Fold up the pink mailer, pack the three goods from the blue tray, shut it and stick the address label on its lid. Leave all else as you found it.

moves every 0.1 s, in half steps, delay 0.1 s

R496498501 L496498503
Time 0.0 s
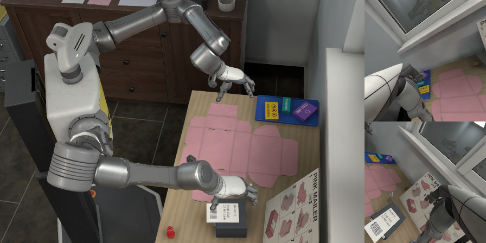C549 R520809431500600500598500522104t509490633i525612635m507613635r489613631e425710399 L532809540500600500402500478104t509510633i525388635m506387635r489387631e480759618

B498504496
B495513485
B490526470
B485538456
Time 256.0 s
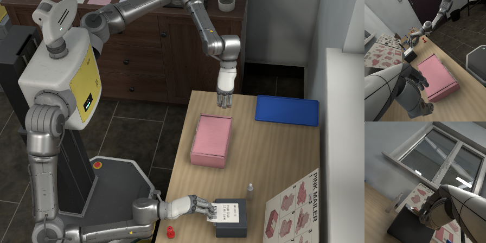C549 R503861452581559497559419498000t518544633i525558635m506559635r488557632e365850431 L523841569503599514515486598041t514478634i525421636m506421635r489421631e482766658

R492466502t500513495i498490496r501496498
R492460502t500514495m500495498r500498499
R494456501t500514494i498490496
R492450502t500515494m500494497e510460461
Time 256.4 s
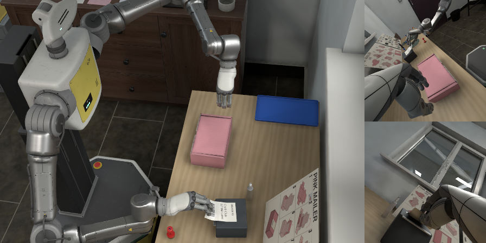C549 R502853452581559497559419497000t518545633i525557635m506558635r488554630e365846426 L523841569503599514515486598041t514478634i525421636m506421635r489421631e482766658

R488440501t500516494i497489496m500493497e508450455
R484430502t500517493i497489495e508444453
R480422502t500518493i497488495e506440454
R485434526500502498500t500520491i497487494m499492496r500499500e517458467
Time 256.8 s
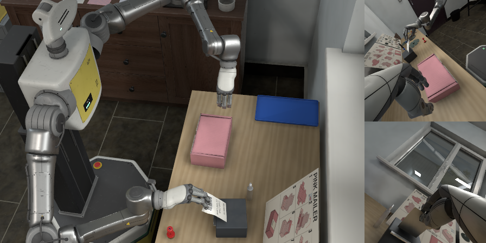C549 R499840452581559497559419497000t518545633i524556635m507558635r488554630e365834416 L523841569503599514516486598041t514478634i525421636m506421635r489421631e482766658

R496464566499506496500t500521491e545502500
R507488597499508496500t500522490i498486494
R512496608499508496500t500523490i498485494m500492496r501499500
R512494610500508498500t500524489i498485493r501499500e577566563
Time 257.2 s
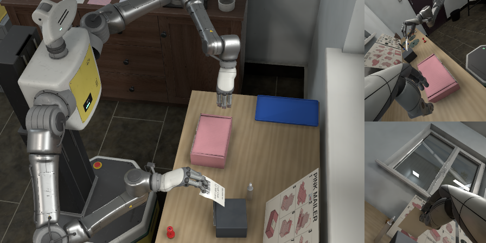C549 R500835469582557493557418495000t518546633i524556635m506557635r488553630e376840421 L523841569503599514516486598041t514478634i525421636m506421635r489421631e482766658

R510494610500510498500t500525489i497484493m500491496r500498499e581564570
R510494608500510498500t500526488i498483492m499491495e579562581
R510494608499508496500t500527487i497483492m499490495e573560590
R510494608499508496500t500527486e571554597
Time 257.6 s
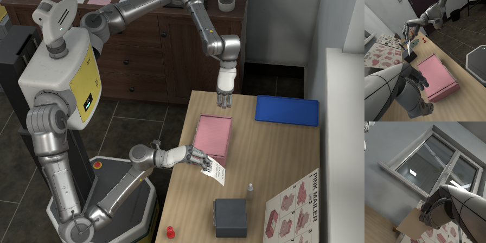C549 R503834491582555487555417491000t518549632i529552634m507557635r489551629e392853437 L523841569503599514516486598041t514478634i525421636m506421635r489421631e482766658

R511496606500508498500t500524487i492488494m499489494r500498500e568546602
R510494608498506498500t500526487m499485492r500499500e563536601
R509496607498506498500t500526486i493484491e558528602
R511498604500506498500t500524487i497476487m500496497r500499500e551522601
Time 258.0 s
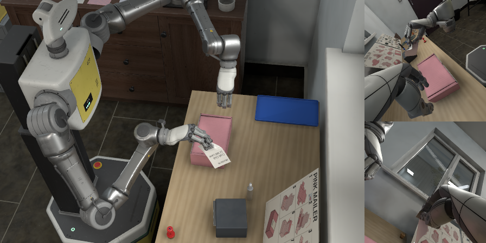C549 R505833513582554481553416488000t519551632i523559636m506550632r488550629e405862459 L523841570503599514515486598041t514478634i525421636m506421635r489421631e482766658

R512498600500504498500t499524488i497474487m500498499e547514598
R513502595500504498500t499524488e540508589
R512506592t499523488r500499500e536502580
R509506570t498523488
